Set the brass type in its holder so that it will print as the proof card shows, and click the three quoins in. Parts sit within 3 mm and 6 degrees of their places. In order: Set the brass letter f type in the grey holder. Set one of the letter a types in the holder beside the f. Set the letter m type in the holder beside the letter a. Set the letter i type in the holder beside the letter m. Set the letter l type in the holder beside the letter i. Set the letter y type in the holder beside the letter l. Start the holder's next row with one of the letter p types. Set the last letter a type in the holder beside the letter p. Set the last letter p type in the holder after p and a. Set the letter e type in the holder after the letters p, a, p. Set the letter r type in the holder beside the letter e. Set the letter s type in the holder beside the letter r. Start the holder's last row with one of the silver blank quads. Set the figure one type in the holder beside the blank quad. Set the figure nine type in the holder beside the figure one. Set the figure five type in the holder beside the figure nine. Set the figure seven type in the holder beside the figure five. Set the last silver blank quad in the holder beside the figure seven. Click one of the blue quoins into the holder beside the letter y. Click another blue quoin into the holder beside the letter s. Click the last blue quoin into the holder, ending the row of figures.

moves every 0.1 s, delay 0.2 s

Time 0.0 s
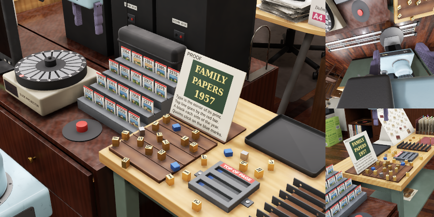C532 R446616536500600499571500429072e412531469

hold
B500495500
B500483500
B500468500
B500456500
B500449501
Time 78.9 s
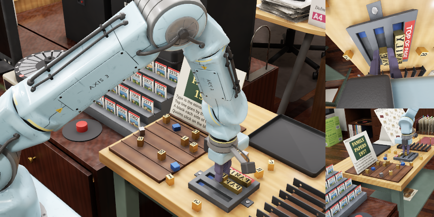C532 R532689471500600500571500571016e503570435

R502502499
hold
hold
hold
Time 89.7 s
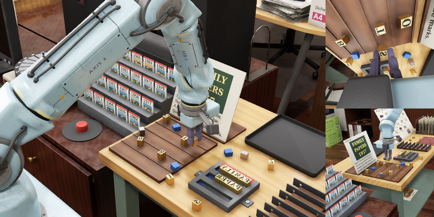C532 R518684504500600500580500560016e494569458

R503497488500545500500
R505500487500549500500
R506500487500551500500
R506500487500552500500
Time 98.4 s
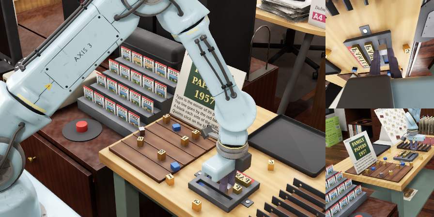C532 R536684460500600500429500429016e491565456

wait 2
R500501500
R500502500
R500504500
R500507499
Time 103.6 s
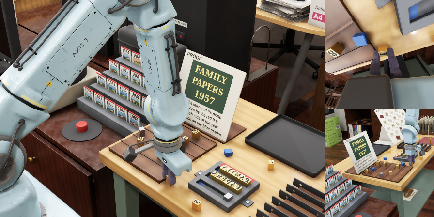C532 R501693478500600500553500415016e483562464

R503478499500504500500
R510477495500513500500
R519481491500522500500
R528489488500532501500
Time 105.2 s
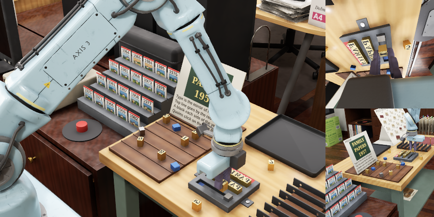C532 R534684463500600500429500430016e489564459

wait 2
R500501500
R500502500
R500505500
R500507500
R500509500
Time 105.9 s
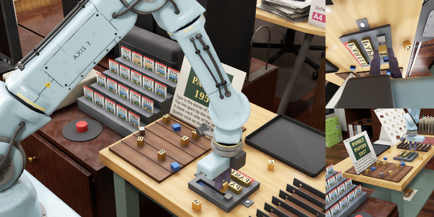C532 R534685463500600500429500429016e490565459

R500510500
R501510500
R501508499
R501506499
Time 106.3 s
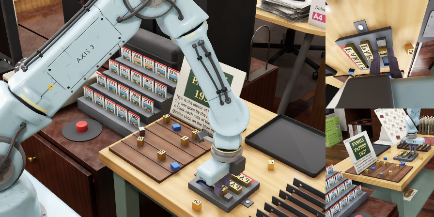C532 R534690463500600500429500429016e492567459

R501503499
hold
hold
R500500500500500500510
R500500500500500501506
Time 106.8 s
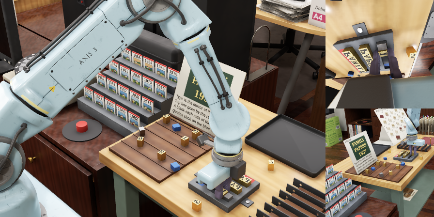C532 R534691462500600500429500429016e493569459

hold
hold
hold
R501498500
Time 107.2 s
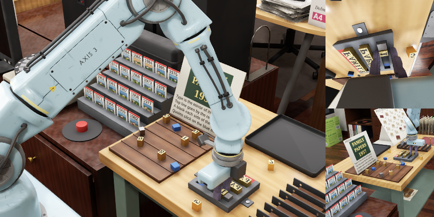C532 R534691462499600500429500429022e493569459

R501494501
R500488502
R497483504
R489484512500497500500
R480489521500494500500
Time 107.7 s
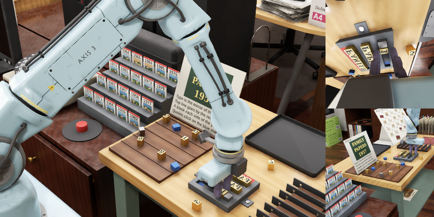C532 R535687463500600500429500429022e490566459

R472495531500491500500
R467498538500489500500
R463500541500488500500e478494521
R462500542500488500500e477495521
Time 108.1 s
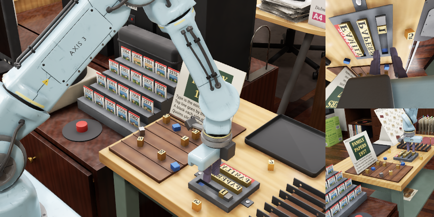C532 R525683473500600500437500422022e482561466

R463500541500488500500e476496523
R462500543500488500500e475498524
R462501542500488500500
R462501541500488500500
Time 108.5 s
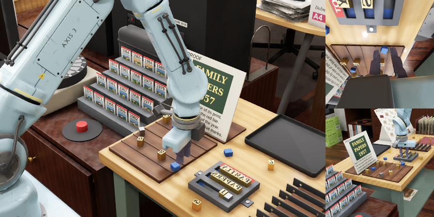C532 R508683491500600500452500412022e471560475

R463502540500488500500
R466503538500489500500
R474504530500492500500
R482503521500495500500
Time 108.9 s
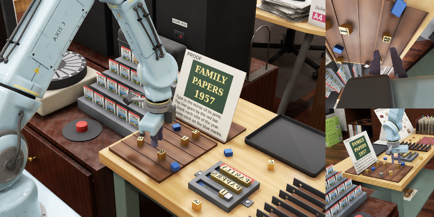C532 R492684509500600500469500405022e460561485

R490502511500497500500
hold
hold
hold
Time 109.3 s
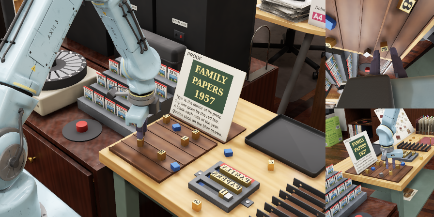C532 R485685516500600500475500403022e456562488

R500500500
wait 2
R500502500
R500505500
R500511500
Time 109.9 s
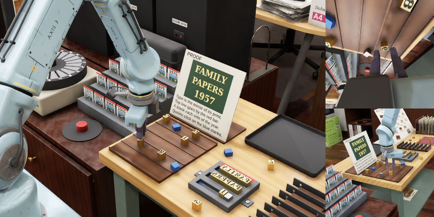C532 R485685516500600500475500403022e456562488

R500514499
R500512499
R500507499500500500490
hold
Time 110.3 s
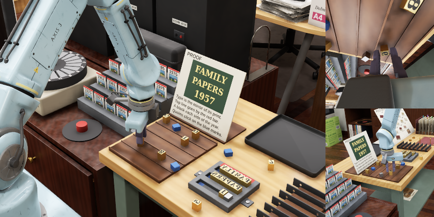C532 R485690516500600500475500403022e458565490

hold
hold
hold
hold
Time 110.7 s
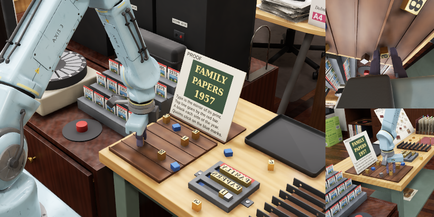C532 R485691516500600500475500403022e458566491

hold
hold
R500500499500500500494
R500497499
